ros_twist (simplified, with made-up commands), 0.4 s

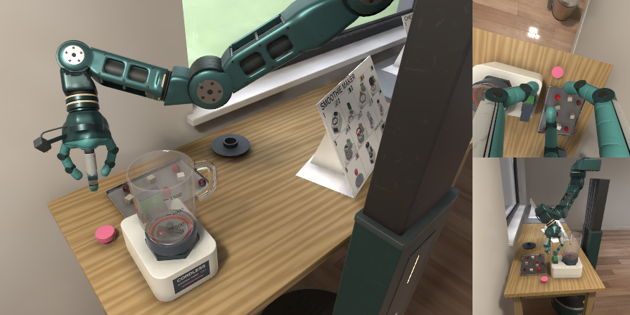R 357 485 239, 6 12 -99, 95 -31 2, 45, tips 0 -31 153, 27 15 152, -27 15 153. Base. Camera -329 646 742, 62 -51 -59, -65 -76 -2

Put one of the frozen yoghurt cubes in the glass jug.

twist: {linear: {x: 0.069, y: -0.024, z: -0.116}, angular: {x: -0.05, y: -0.35, z: 1.37}}
gripper: {position: 0.046}
thumb: {thumb_x: 0.000, thumb_y: 0.000, thumb_z: 0.000}
index: {index_x: 0.000, index_y: 0.000, index_z: 0.000}
middle: {middle_x: 0.000, middle_y: 0.000, middle_z: 0.000}
cmd_vel: {linear: {x: 0.000, y: 0.000}, angular: {z: 0.000}}
